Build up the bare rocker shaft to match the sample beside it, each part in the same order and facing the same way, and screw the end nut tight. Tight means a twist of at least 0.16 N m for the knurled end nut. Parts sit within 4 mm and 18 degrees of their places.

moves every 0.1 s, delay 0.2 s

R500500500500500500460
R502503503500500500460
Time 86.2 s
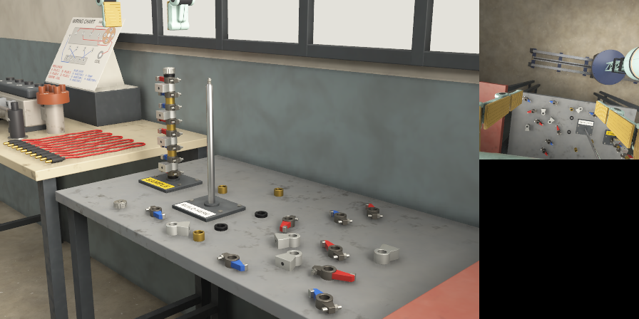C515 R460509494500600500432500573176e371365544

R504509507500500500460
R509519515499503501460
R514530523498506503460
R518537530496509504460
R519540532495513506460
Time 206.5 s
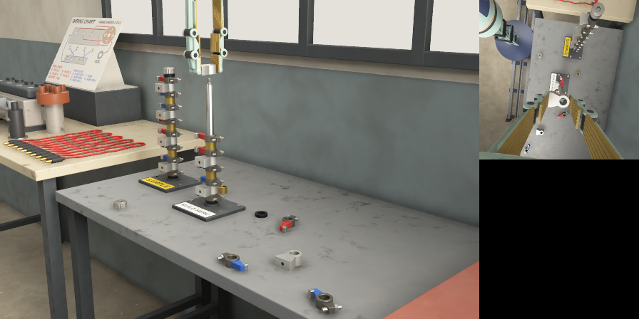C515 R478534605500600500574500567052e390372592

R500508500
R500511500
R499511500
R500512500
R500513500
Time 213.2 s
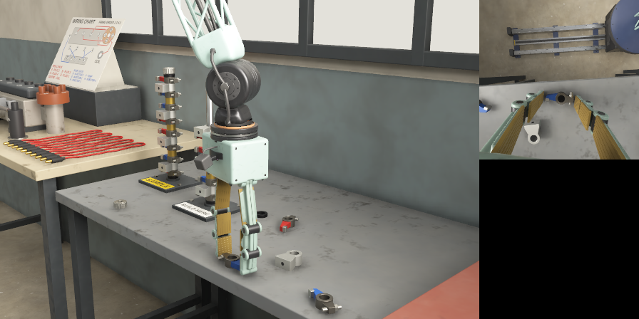C515 R496620521500600500449500586077e441432538

hold
R500499500500500500490
R500494500
R500486500
R500475500
R500467501500502501500
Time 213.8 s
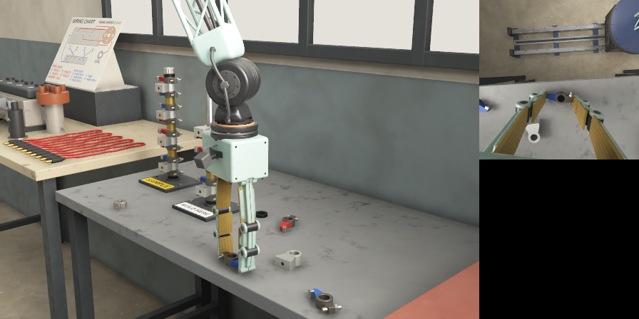C515 R496617521500600500449500586072e440430538

R499458505500509501500
R498453509500517501500
R497452513500526501500
R497455516501531501500
R496459519501533501500
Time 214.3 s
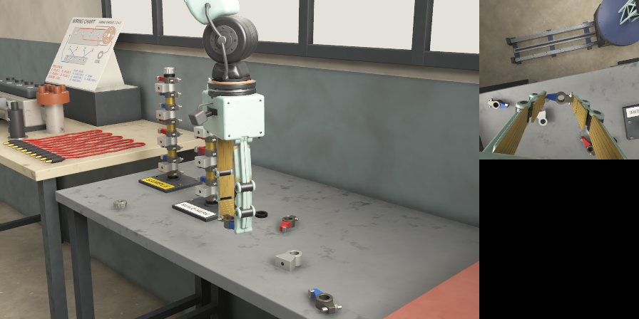C515 R496597523501600499466501594072e433417542

R496460521501534501500
R496462524501534501500
R495463526501534502500
R494464528501534502500
R495464529501534501500
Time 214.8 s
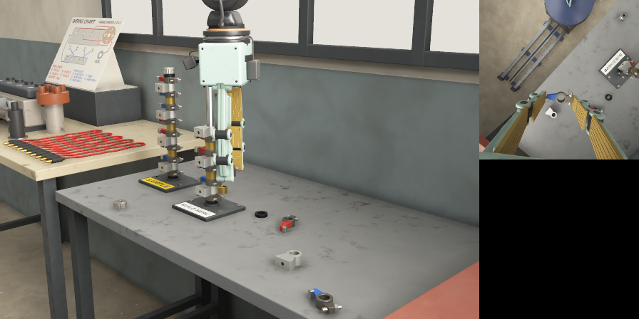C515 R493573536501600499535500594072e419397554

R494465529501534501500
R494467530501534501500
R494468531501534501500
R494468532501534501500
R494469533502534501500
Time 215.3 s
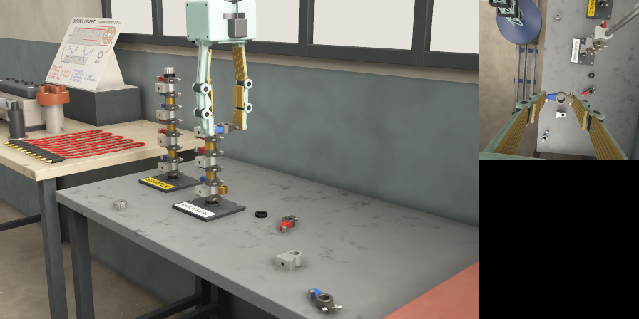C515 R490556550501600499581500559072e410387563

R494470534502534501500
R493471535501534501500
R493472536501534501500
R493475538501533501500
R493478539501533501500
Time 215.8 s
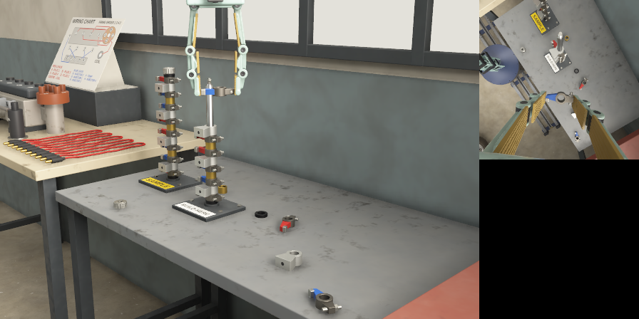C515 R486538570501600499600499491072e397375576

R493481541501534501500
R492485542502533500500
R492492544502528500500
R491499543502522500500
R493507537501514501500
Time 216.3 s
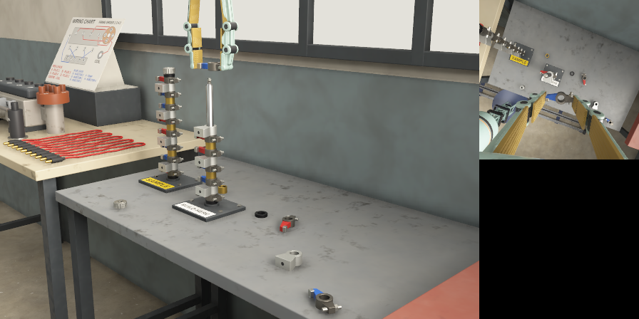C515 R482529590501600499579499439072e390371584

R495511527501506501500
R497510518
R498507510
R499503504
hold
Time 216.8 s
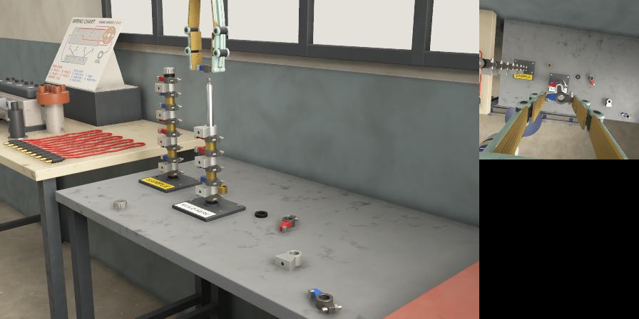C515 R479533606500600499567499426072e390372593

hold
hold
R500504500
R500508500
R500511500
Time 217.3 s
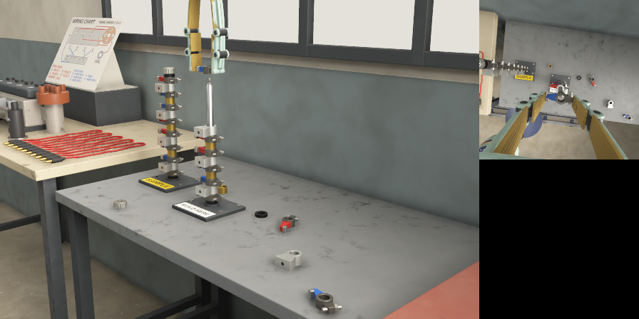C515 R479534606500600500567500426072e391372593

R499512500
R499513500
R500515500
R500520500
R501527500
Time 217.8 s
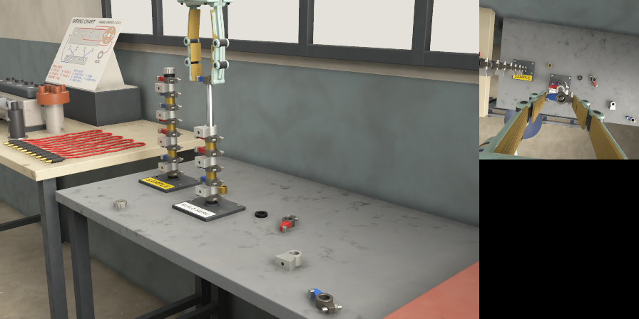C515 R479541606500600500567500426072e394374594

R501535500
R500540500
R500536500
R500529500
R500518500
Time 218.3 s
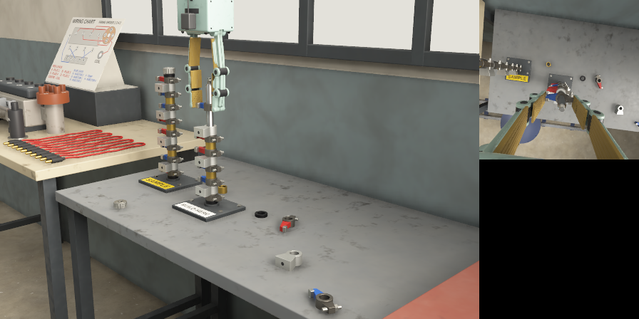C515 R479560606499600500567500426072e406383596

R500510500
R500504500
R500501500
hold
hold
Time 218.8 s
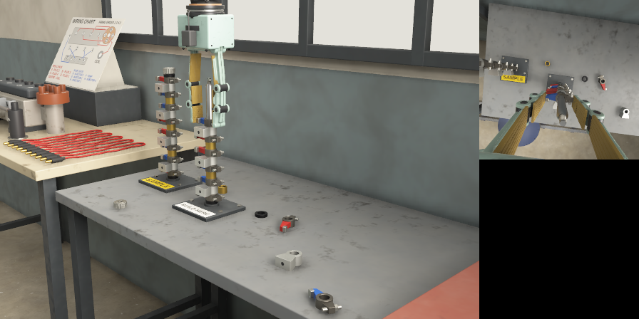C515 R479566606500600500567500426072e409386596

R500500500500500500517
hold
hold
hold
hold
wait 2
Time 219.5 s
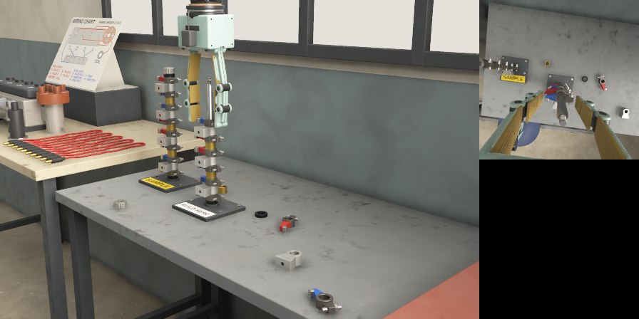C515 R479566606500600500567500426089e409386596

hold
R501495501
R502488502
R504482504
R509481508
R518483516
R524489523500500500460
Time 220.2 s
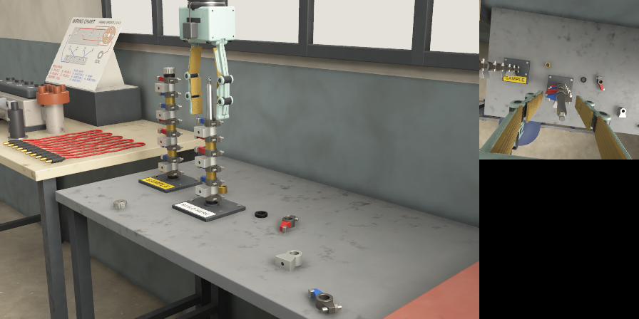C515 R480560608500600500567500426089e407384596

R524505529500498500460
R519522533500496500460
R510537532500494500460
R501543528501493499466
R496545524501492498500
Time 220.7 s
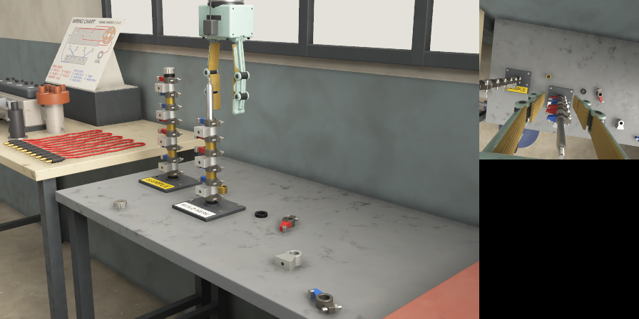C515 R491562622499600499570500429069e412389604

R494547522501492498500
R494548520501492498500
R494547517502493499500
R494545515502493499500
R495542511501494499500
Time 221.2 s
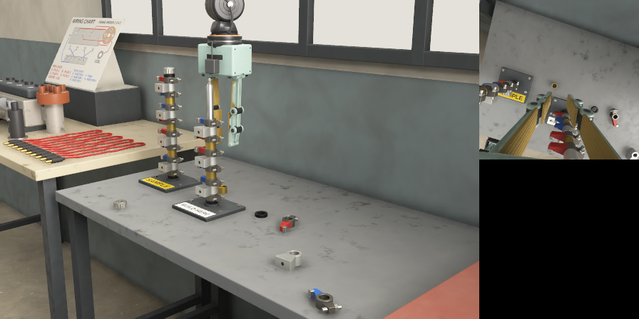C515 R488587634499600499580500440042e423404615

R496535507501496499500
R498528504501498499500
R499518501
R499511501
R500504500
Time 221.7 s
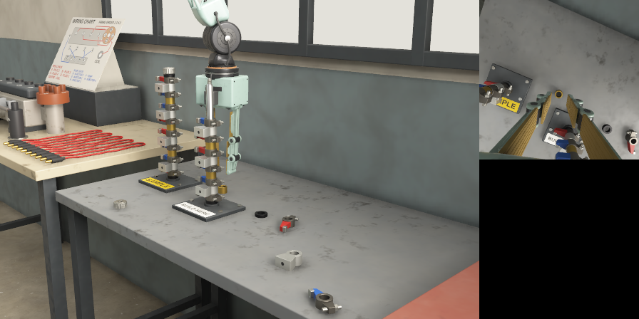C515 R487607639500600500584500446042e433419622

R500501500
hold
hold
R500506500
R500512500
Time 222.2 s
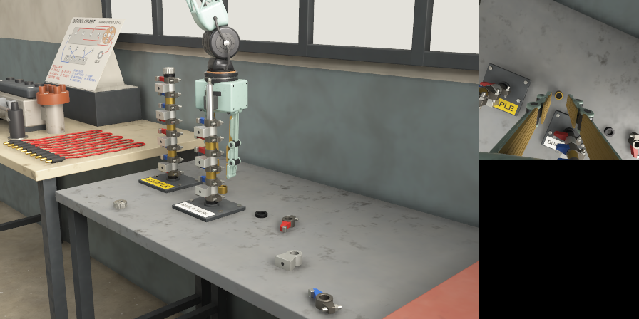C515 R487608639500600500584500446042e434420622

R500521500
R500524500
R500521500
R500513500
hold
